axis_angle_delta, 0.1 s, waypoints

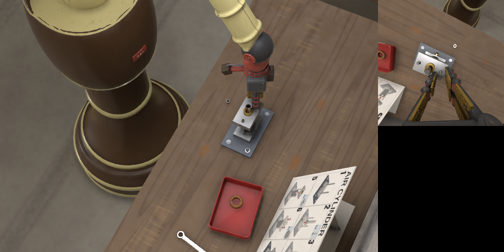R 591 89 142, 0 0 -100, -63 77 0, 23. Camera 1104 -602 1767, -34 28 -90, 75 66 -8

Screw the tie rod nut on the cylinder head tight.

position: -0.2 0.3 0.0; rotation: 0.00 0.00 1.00 36.8; gripper: 1.8
